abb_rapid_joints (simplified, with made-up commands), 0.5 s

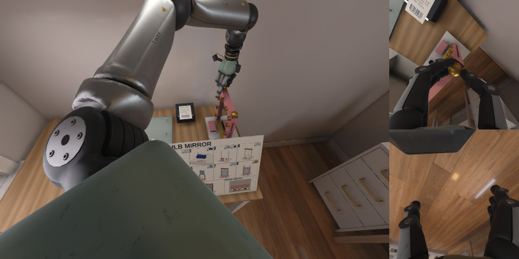R joints 10 25 -116 39 -2 -18 111, 92 -351 411, 0 -12 -99, 100 4 -1, 126, tips 0 -79 143, 23 77 145, 0 78 144, -23 78 145. L joints 114 36 -137 63 -70 31 -66, 637 429 1056, 0 1 -100, 100 1 0, 21, tips 0 21 145, 23 -8 146, 0 -17 146, -23 -83 143. Torso joints 807. Base. Head 49 53. Camera 103 57 1526, 40 45 -80, 75 -66 0
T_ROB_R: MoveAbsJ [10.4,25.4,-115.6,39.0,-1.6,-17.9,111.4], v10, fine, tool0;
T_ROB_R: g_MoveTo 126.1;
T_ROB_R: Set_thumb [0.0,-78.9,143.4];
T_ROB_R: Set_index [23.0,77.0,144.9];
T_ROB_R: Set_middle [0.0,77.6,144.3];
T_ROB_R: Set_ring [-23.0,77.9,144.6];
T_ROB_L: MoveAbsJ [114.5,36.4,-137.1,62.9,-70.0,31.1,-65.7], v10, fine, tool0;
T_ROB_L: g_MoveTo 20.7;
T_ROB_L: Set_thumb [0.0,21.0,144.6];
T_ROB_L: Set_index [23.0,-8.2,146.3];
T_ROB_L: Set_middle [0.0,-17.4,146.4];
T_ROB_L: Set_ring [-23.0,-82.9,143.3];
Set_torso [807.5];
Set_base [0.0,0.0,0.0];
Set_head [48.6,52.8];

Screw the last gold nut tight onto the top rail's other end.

T_ROB_R: MoveAbsJ [10.3,25.3,-115.6,38.7,-1.6,-17.7,111.4], v10, fine, tool0;
T_ROB_R: Set_thumb [0.0,-79.5,142.6];
T_ROB_R: Set_index [23.0,76.9,145.2];
T_ROB_R: Set_middle [0.0,77.7,144.3];
T_ROB_L: MoveAbsJ [116.5,36.7,-140.5,65.5,-67.2,32.3,-127.9], v30, fine, tool0;
T_ROB_L: g_MoveTo 6.3;
T_ROB_L: Set_thumb [0.0,10.1,140.9];
T_ROB_L: Set_index [23.0,-1.8,143.1];
T_ROB_L: Set_middle [0.0,-9.6,143.8];
T_ROB_L: Set_ring [-23.0,-78.7,145.1];
Set_head [48.6,52.7];
